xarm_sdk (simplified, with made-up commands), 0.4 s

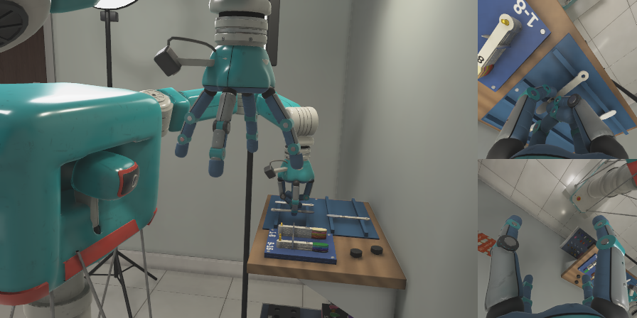R 405 -141 257, 0 0 -100, 0 100 0, 126, tips 0 -73 123, 72 0 123, 0 72 123, -72 0 123. L 409 334 33, 1 1 -100, -98 -19 -1, 0, tips 0 -12 106, 10 0 122, 0 16 78, -10 0 122. Base. Camera 546 -604 355, -28 94 -21, 96 29 3
right.set_servo_cartesian([404.7, -140.9, 257.2, 180.0, -0.2, 180.0])
right.set_gripper_position(850)
right.move_thumb(0.0, -72.6, 123.2)
right.move_index(72.4, 0.0, 123.3)
right.move_middle(0.0, 72.4, 123.3)
right.move_ring(-72.4, 0.0, 123.3)
left.set_servo_cartesian([409.0, 334.3, 32.9, -179.6, 0.3, -79.0])
left.set_gripper_position(0)
left.move_thumb(0.0, -12.0, 105.6)
left.move_index(10.3, 0.0, 122.2)
left.move_middle(0.0, 15.6, 78.3)
left.move_ring(-9.8, 0.0, 122.3)
base.move(0.0, 0.0, 0.0)

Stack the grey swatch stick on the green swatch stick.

right.set_servo_cartesian([404.6, -141.0, 257.2, 180.0, -0.2, 180.0])
left.set_servo_cartesian([418.8, 301.3, 65.8, -179.5, 0.2, -79.5])
left.move_thumb(0.0, -14.1, 104.0)
left.move_index(5.4, 0.0, 119.7)
left.move_middle(0.0, 17.3, 79.8)
left.move_ring(-4.9, 0.0, 119.7)
